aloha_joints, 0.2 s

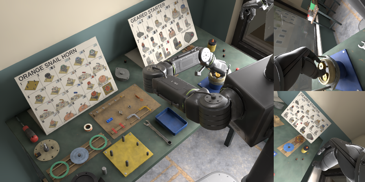R joints 113 78 -110 99 91 -55 6, 533 -400 271, 0 0 -100, 97 26 0, 13, tips 13 21 105, 13 57 106, 6 36 63, -8 34 55, -18 33 50. L joints 73 12 -95 92 100 -43 -78, 402 -154 107, 28 -34 -90, 74 67 -2, 10, tips 13 -23 104, 13 -54 106, 5 -37 54, -8 -36 48, -19 -35 44. Torso joints 770. Base. Camera -325 705 1164, 59 -32 -74, -49 -87 -1
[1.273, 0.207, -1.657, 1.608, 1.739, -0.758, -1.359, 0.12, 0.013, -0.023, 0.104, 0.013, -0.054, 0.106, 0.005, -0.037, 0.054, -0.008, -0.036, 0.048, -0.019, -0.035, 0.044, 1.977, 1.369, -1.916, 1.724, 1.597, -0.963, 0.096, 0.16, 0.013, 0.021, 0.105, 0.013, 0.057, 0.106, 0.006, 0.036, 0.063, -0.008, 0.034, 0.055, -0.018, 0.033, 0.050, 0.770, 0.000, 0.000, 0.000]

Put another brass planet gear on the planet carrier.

[1.270, 0.206, -1.658, 1.606, 1.735, -0.755, -1.358, 0.00, 0.014, -0.030, 0.103, 0.014, -0.048, 0.104, 0.005, -0.037, 0.054, -0.008, -0.035, 0.049, -0.018, -0.035, 0.044, 1.977, 1.370, -1.916, 1.724, 1.597, -0.963, 0.096, 0.16, 0.013, 0.021, 0.105, 0.013, 0.057, 0.106, 0.006, 0.036, 0.063, -0.008, 0.034, 0.055, -0.018, 0.033, 0.050, 0.770, 0.000, 0.000, 0.000]
